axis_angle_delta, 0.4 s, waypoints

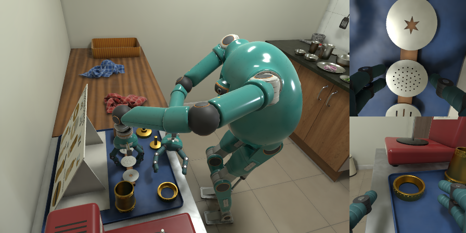R 405 364 57, 7 95 -29, 99 -4 13, 91, tips 0 -55 145, 12 53 147, -12 53 147. L 574 295 27, -2 -1 -100, 97 25 -3, 64, tips 0 41 145, 12 -40 147, -12 -40 147. Camera 463 943 737, -8 -80 -59, -100 5 7

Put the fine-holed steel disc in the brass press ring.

right position: 0.0 0.0 0.0; gripper: 9.2; thumb: 0.0 0.0 0.0; index: 0.0 0.0 0.0; middle: 0.0 0.0 0.0
left position: 0.0 0.0 0.0; gripper: 4.3; thumb: 0.0 -0.7 0.0; index: 0.0 0.7 0.0; middle: 0.0 0.6 0.0
